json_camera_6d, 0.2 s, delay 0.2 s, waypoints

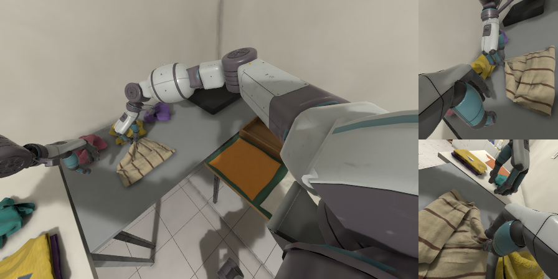R -394 3 730, -5 62 78, -73 51 -45, 0, tips 21 52 153, 32 67 156, 7 56 153. L -486 100 570, 0 67 74, 4 74 -67, 36, tips 21 -30 153, 30 -86 154, 5 -86 154. Base. Head -45 48. Camera 1407, 0 -67 -74
{"right": {"position": [-0.394, 0.003, 0.730], "rotation": [0.681, 0.594, -0.429, -0.731, 0.509, -0.454], "gripper": 0.000, "thumb": [0.021, 0.052, 0.153], "index": [0.032, 0.067, 0.156], "middle": [0.007, 0.056, 0.153]}, "left": {"position": [-0.486, 0.100, 0.570], "rotation": [0.999, -0.030, 0.033, 0.044, 0.742, -0.669], "gripper": 0.036, "thumb": [0.021, -0.030, 0.153], "index": [0.030, -0.086, 0.154], "middle": [0.005, -0.086, 0.154]}, "base": [0.000, 0.000, 0.000], "head": [-0.784, 0.839]}

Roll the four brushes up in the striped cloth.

{"right": {"position": [-0.387, -0.002, 0.714], "rotation": [0.677, 0.624, -0.390, -0.731, 0.508, -0.456], "gripper": 0.000, "thumb": [0.026, 0.088, 0.136], "index": [0.028, 0.041, 0.144], "middle": [0.007, 0.049, 0.148]}, "left": {"position": [-0.493, 0.097, 0.574], "rotation": [0.995, 0.074, -0.060, -0.095, 0.740, -0.666], "gripper": 0.036, "thumb": [0.021, -0.030, 0.153], "index": [0.030, -0.086, 0.154], "middle": [0.005, -0.086, 0.154]}, "base": [0.000, 0.000, 0.000], "head": [-0.783, 0.839]}
